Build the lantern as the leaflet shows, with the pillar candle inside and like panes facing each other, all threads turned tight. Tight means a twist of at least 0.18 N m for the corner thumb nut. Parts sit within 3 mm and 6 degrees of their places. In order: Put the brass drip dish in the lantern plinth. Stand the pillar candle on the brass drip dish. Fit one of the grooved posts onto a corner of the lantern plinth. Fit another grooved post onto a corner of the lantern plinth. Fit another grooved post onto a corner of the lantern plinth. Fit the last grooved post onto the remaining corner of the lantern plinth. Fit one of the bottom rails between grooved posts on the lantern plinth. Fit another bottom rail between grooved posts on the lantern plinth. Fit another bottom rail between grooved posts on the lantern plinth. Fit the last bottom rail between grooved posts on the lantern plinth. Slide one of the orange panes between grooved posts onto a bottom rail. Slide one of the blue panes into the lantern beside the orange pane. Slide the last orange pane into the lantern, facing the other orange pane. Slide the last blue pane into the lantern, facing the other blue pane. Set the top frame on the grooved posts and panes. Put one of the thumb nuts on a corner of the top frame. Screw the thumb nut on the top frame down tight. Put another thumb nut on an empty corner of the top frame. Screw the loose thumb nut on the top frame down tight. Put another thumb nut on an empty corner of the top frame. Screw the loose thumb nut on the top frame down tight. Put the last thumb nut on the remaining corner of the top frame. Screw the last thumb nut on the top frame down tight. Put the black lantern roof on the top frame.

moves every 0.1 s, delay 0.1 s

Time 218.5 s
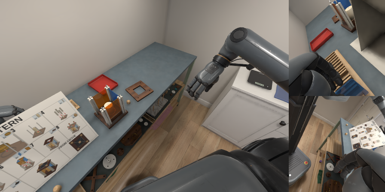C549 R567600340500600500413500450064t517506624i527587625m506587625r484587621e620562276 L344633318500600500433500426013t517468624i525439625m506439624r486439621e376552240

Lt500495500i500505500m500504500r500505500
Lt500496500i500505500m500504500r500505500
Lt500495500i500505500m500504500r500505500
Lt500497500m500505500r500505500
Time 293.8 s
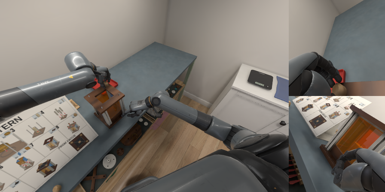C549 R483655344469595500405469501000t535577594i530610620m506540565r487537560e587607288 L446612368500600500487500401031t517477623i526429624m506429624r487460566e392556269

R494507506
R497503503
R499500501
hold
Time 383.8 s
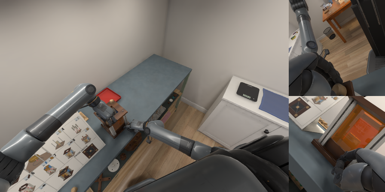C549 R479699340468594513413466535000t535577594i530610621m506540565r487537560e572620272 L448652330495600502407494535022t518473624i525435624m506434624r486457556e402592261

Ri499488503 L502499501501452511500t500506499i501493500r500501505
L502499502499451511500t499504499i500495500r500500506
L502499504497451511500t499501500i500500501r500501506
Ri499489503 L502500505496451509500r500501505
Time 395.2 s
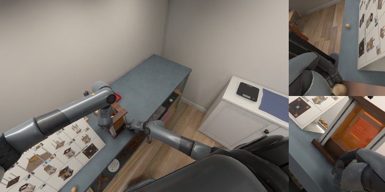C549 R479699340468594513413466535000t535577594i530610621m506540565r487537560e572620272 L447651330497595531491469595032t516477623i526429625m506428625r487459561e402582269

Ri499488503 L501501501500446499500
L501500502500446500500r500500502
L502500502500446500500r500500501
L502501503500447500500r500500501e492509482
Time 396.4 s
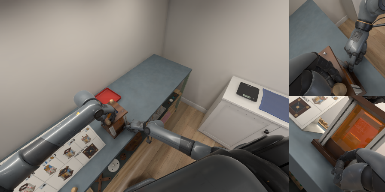C549 R480699340468594513413466535000t535577594i530610621m506540565r487537560e572620273 L448650330486595472457469415032t516477623i526429625m506429625r487460567e400601246

L498502502500446500500
L497501502500446501500
L497501501499446501500
L498501500499450501500
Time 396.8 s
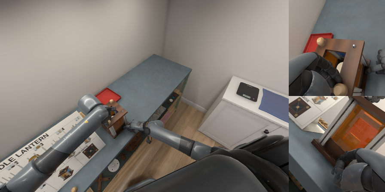C549 R480699340468594513413466535000t535577594i530610621m506540565r487537560e572620273 L448651331509595470524469408032t516477623i526429625m506429625r487460567e406608244

L499501500499469501500
L500501501500489501500
Ri499488504
Ri499488504
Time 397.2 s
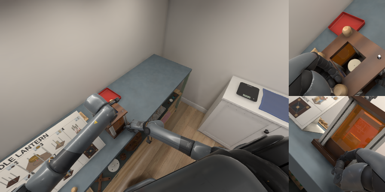C549 R479699340468594513413466535000t535577594i530610621m506540565r487537560e572620272 L448651331521595478565469430032t516477623i526429625m506429625r487460567e414613244

Ri499488504 L500501501499501500500t500497500i500505499m500504499
L501501501499502500500t500492500i499507499m500506499
L501501502499503500500t500490500
L501501502500504500500t500496500i500505500m500504500
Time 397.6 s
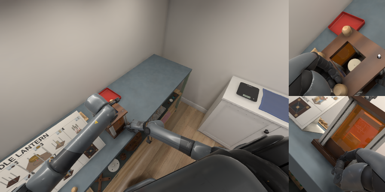C549 R480699340468594513413466535000t535577594i530610621m506540565r487537560e572620273 L448651331520595476563469429023t516473623i525433625m506433624r487460567e414612245

L501501501500509500500i500499500m500504500
L501502501500528500500t501502500m500501501
Ri499488503 L503502501500548500500t501496499i500502499m500500499e473484500
Ri499488503 L503502501500556499500t501491498i500505499m500502499r500500498
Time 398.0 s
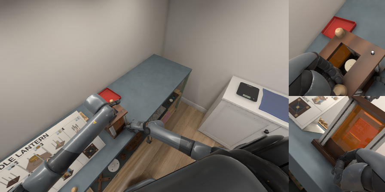C549 R480699340468594513413466535000t535577594i530610621m506540565r487537560e572620273 L448651331512595471539469413021t517472624i525433625m506435625r487460567e407608244

L503501500500557499500t501488497i499507499m500504498r500500497
L503501500500557500500
L503501499499557500500t501491498m500505498r500500497
L502501498499557499500r500500497
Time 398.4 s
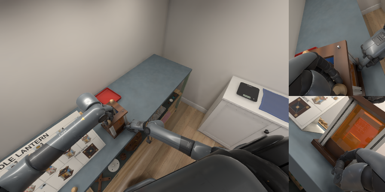C549 R480699340468594513413466535000t535577594i529609621m506540565r487537560e573620272 L449651330489595471468469411018t517469623i525435625m506434624r487460564e400602246

L501501498499557499500
Ri499489504 L500501498500557499500r500500497
L499501497500557499500
Ri499489504 L499501497499558500500
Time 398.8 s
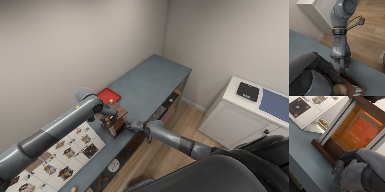C549 R480699340468594513413466535000t535577594i530610620m506540565r487537560e572620272 L448651330470595493408469477019t517470623i525435625m506434624r487460560e397591256

L498501498499558500500r500499498
L497501498499557500500
L497501499499557500500
L497501500499557500500r500499498
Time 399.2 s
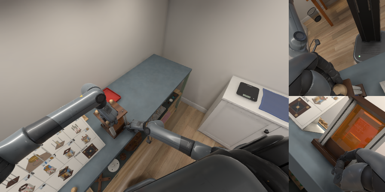C549 R479699340468594513413466535000t535577594i530611621m506540565r487537560e572620272 L448651329473595515418469548019t516470624i525435625m506435624r487459558e398587263

L496501500500557500500
L496501501500557500500
L496501502500557500500
Ri499487503 L496501503500557500500
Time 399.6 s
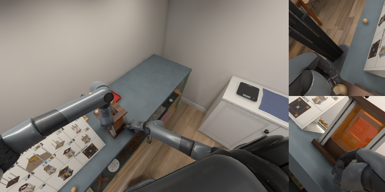C549 R479699340468594513413466535000t535577594i530611621m506540565r487537560e572620272 L447651330498595531494469595018t517470624i525435625m506435624r487458556e401581270

L497501504499553500500
L498501503499533500500
L499501502500511500500
Ri499487504
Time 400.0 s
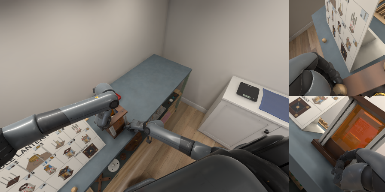C549 R479699340468594513413466535000t535577594i529610620m506540565r487537560e572620273 L447651330516595525550470581018t517470624i525435625m506435624r487458556e401578272

Ri499487504
Ri499487504 Lt501492498i500504499m500503499r500499500
Ri499487504 L499501502t500497500i500501500m500501500
L499501502500499500500t500501500i500499500m500499500r500501500
Ri499488504 L499501501500496500500t500501500i500499500m500498500r500501500
Ri499488504 L499501501500490500500t500502500i500498500m500498500
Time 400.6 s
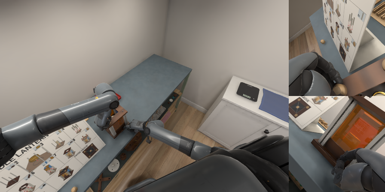C549 R479699340468594513413466535000t535577594i529610620m506540565r487537560e572620272 L447651330516595526550470581020t516470624i525434625m506434624r486457556e401578272

Ri499488504 L500500501500472500500t500502500i500497500m500497500
Ri499488504 L502500500500453500500t500506500i500495500m500495500r500500502
Ri499488504 L502500500500445500500t500505500m500496500r500501505
L502500500500443500500i500498500m500499500r500500506e497509491
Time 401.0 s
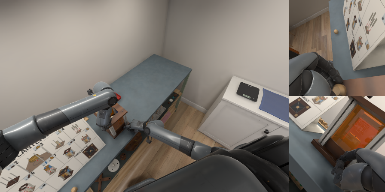C549 R479699340468594513413466535000t535577594i530610621m506540565r487537560e572620272 L447651330501595531503469595028t516475624i526430625m506430624r487458557e402582269

L502501501500443500500r500501506
L502501502500443500500m500501500r500501505
L502501502500443499500r500501504
L501500503500443499500
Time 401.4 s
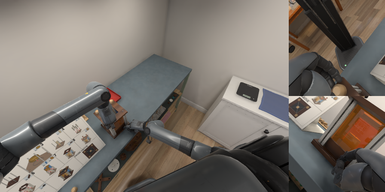C549 R480699340468594513413466535000t535577594i530610621m506540565r487537560e572620273 L448651330476595520429469563031t516477624i526429625m506430624r487460565e399587263

L500500503500443500500
L500501503500443500500
L500501503500443500500
L500501504500443500500
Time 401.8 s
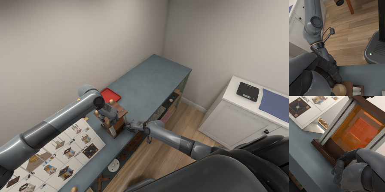C549 R480699340468594513413465535000t535577594i530610621m506540565r487537560e572620273 L448651330469595494406469486031t516477624i526429625m506430624r487460566e397592255

Ri499488503 L500501504501443500500
L499501503501443500500
L498500503500443501500
L498500503500443501500
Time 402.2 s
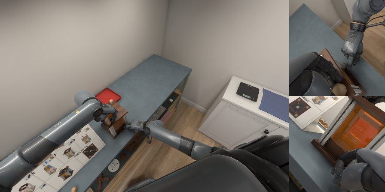C549 R480699340468594513413466535000t535577594i530610621m506540565r487537560e572620273 L448651330482595475442469425031t516477624i526429625m506430624r487460566e397598248

L498501503500443501500
L498501502500443501500
L497501501500443501500
L497501500500447501500e525516502
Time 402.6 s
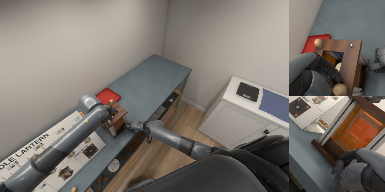C549 R479699340468594513413466535000t535577594i529610620m506540565r487537560e572620273 L448651330507595469521468407031t516477624i526429625m506430624r487460566e405607245

L499501500500467501500
hold
L500501501499499501500
hold
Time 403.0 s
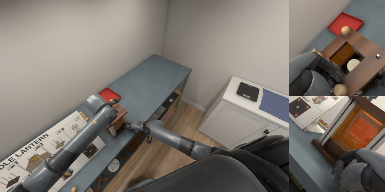C549 R479699340468594513413466535000t535577594i530610620m506540565r487537560e572620272 L448651331521595477563469429031t516477624i526429625m506430624r487460566e412611245

Lt501496500i500504500m500502501
L500500501500501500500t501494500i499506500m500508501
L500501501500502500500i499506500m500505500
Ri499489504 L500501501500504500500t500495500i499506500m500506500
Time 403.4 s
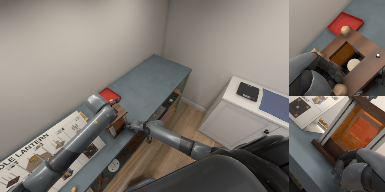C549 R479699340468594513413466535000t535577594i530610620m506540565r487537560e572620272 L448651331520595476563469429023t517473624i525433625m506434625r487460566e412611245

L501501501500510500500t500495500i500502500m500501499
L502501501500529500500t500499499i500503499m500502499
Ri499488504 L503502501499547500500t500495498i500505498m500503498r500500499
Ri499488504 L503502501499555500500t500492497i499507498m500506498r500500497
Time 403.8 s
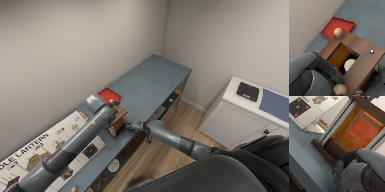C549 R480699340468594513413466535000t535577594i530610621m506540565r487537560e572620272 L448651331514595473546469417019t517471624i525434625m506435625r487460566e409609245

Ri499488504 L502502500500558499500t500490497
L502501499500558499500r500500497
L502501498499557499500r500500497
L501502497499558499500t501491498m500506498
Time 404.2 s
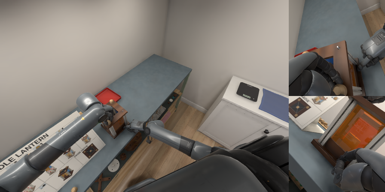C549 R480699340468594513413465535000t535577594i530610621m506540565r487537560e572620272 L448651330485595472458468415018t517470623i525436625m506436625r487460563e398599248

L500502497499558499500r500500497
L500502497499557500500
Ri499489503 L499502497499557500500r500499497
L498502497499558499500
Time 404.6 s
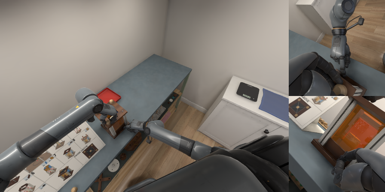C549 R479699340468594513413465535000t535577594i530610621m506540565r487537560e572620272 L448651330470595490411468468018t517470623i525436625m506436625r487460560e396592254

L497502498499557499500
Ri499488503 L497502498499557500500r500499498
L496502499499557500500
L496501500499557500500
